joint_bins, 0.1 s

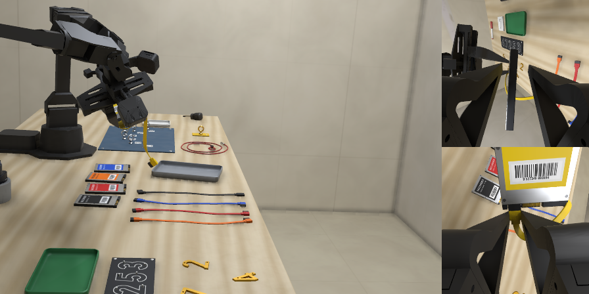R joints 45 -1 100 29 54 93, 319 -97 221, 6 61 -79, 85 38 36, 13. L joints 58 5 94 37 35 37, 281 -21 257, 10 -81 -58, 5 58 -81, 31. Camera 478 -1294 468, 5 97 -23, 100 -3 6

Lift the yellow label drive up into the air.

128 128 128 128 128 128 12 128 128 127 127 128 128 47
